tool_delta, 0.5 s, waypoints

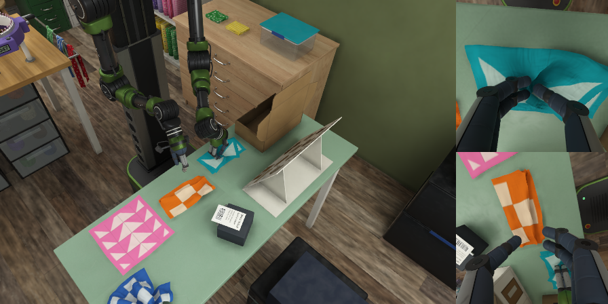R -162 1054 811, 6 99 -12, -48 14 87, 32, tips 0 -25 146, 12 24 147, -12 24 147. L -15 1189 981, 0 100 0, 73 0 68, 3, tips 0 10 144, 12 -10 145, -12 -10 145. Base. Camera 1204, 2 77 64, 100 -2 0

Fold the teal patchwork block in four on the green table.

R500500500t500500500i500500500m500500500 L501501502500500500497t500496498i500502499m500503499 B500500500
